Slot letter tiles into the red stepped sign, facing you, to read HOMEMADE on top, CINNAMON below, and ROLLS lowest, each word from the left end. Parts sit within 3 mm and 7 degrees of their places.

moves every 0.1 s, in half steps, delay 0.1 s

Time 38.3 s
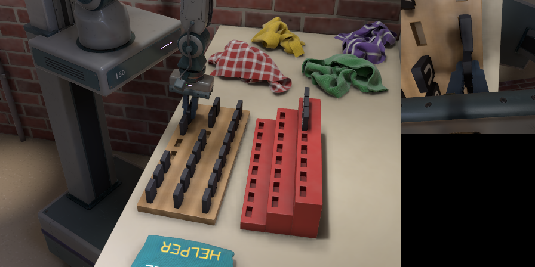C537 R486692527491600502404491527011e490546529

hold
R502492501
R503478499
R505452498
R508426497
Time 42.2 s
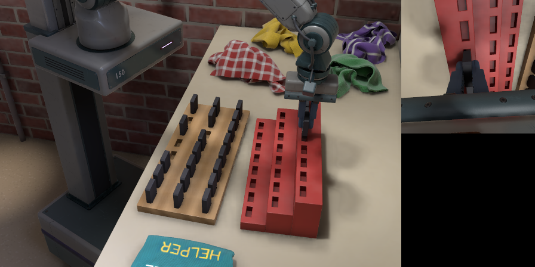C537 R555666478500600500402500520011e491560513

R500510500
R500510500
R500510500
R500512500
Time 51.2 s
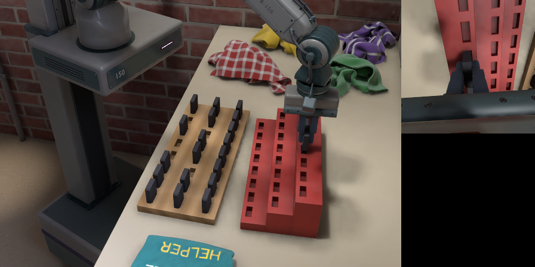C537 R554668466500600500402500520011e489565507

R500514500
R501514498
R501510498
R498506499
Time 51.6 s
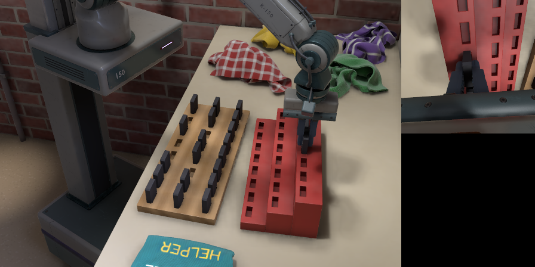C537 R553670466500600500402500520011e490566506

hold
hold
R500502500499500502519
hold
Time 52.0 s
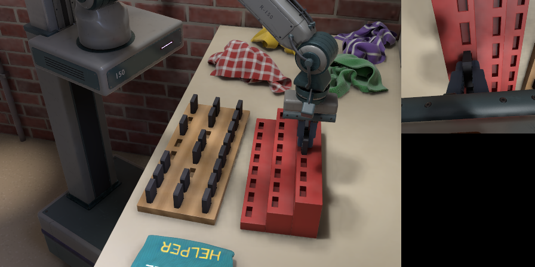C537 R553671466501600500402500520011e490566506

hold
hold
hold
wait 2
R500486500
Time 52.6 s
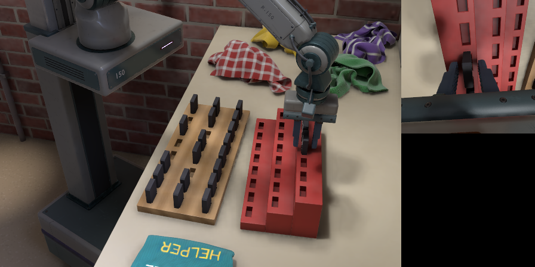C537 R553671466500600500402500520030e490566506

R500468500
R494442500
R480428501e476450518
R449436499500502500500
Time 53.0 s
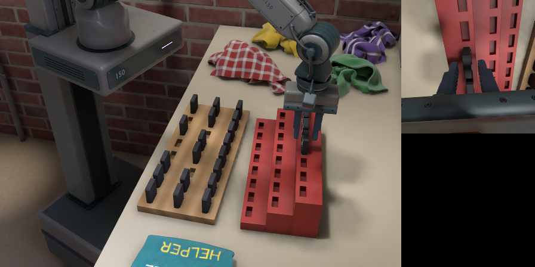C537 R553663466500600500402500520030e489563507

R418462500500504500500
R396496496
R392516496500502500500
R391528498502502501500
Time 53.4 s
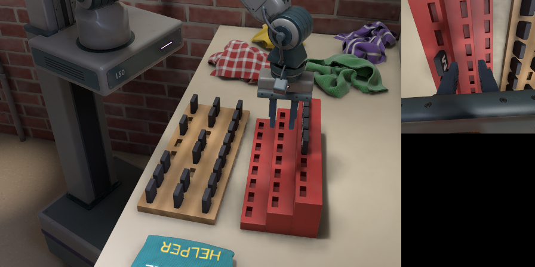C537 R536657466500600499402500521030e479551510

R392528501502504501500
R393530499
R395530499500502500500
R393530499500502500500
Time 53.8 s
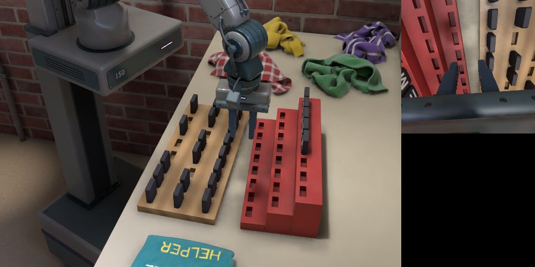C537 R515663466500600500403500523030e469544508

R391528498
R391528498499502502500
R391530498499504502500
R393530499
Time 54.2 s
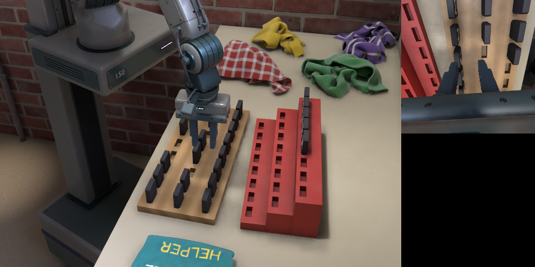C537 R493669465500600500403500525030e459541506

R394530497500504500500
R404536499
R418542500
R451542500
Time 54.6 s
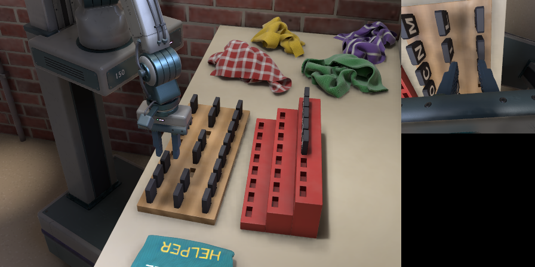C537 R473676465500600500404500527030e450541502

R478536500
R496520500500502500500
R500508500
hold
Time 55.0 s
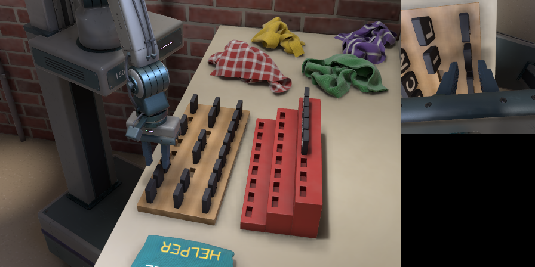C537 R468682465500600500404500528030e448544498

hold
R501510498
R499520497
R499534497
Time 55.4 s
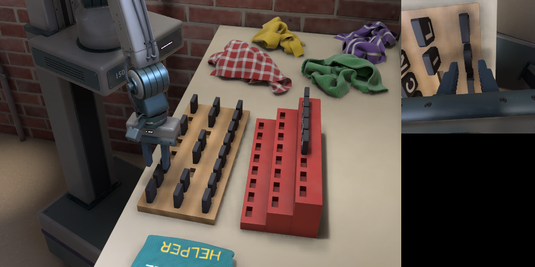C537 R468683465500600500404500528030e448545497

R501540498
R500538500
R499530502
R500516500
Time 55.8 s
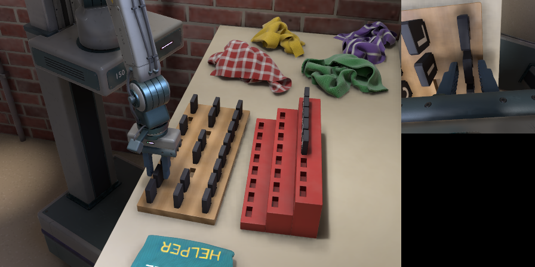C537 R468691464500600500404500528030e450550493

R500506500
hold
hold
R500500500500500500470
hold
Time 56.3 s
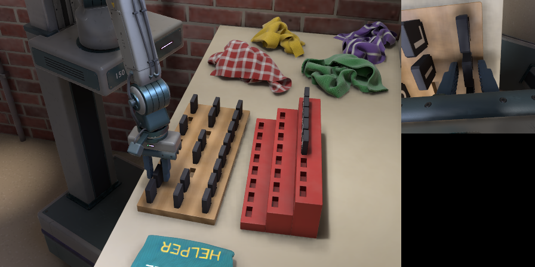C537 R468692465500600500404500528030e451552492

hold
hold
R500490500e503492508
R500476500
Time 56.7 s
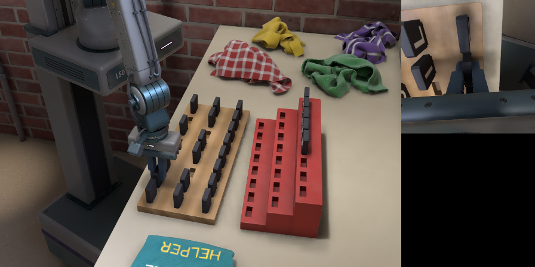C537 R468692465500600500404500528011e451552492

R504450500
R511424500500498500500
R532410495
R561414494502498501500
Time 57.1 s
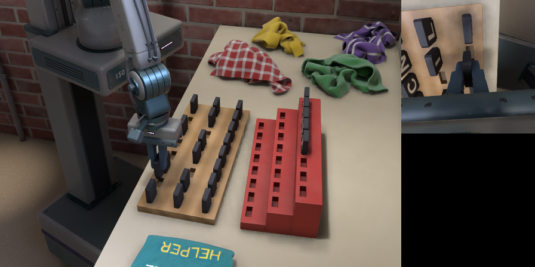C537 R470681464500600499404500527011e449545497

R592432491502496501500
R608448489
R612458488
R612460488500498500500
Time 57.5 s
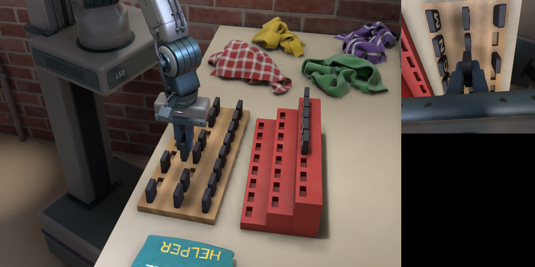C537 R488667462500600500403500525011e453540505

R613460486
R613460486500496500500
R613462486e554522506
R611462486
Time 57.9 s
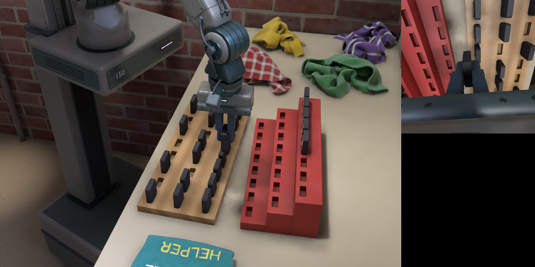C537 R510659460500600500403499523011e462542506

R613462486498498499500
R613460486
R613466486501496498500
R615478487
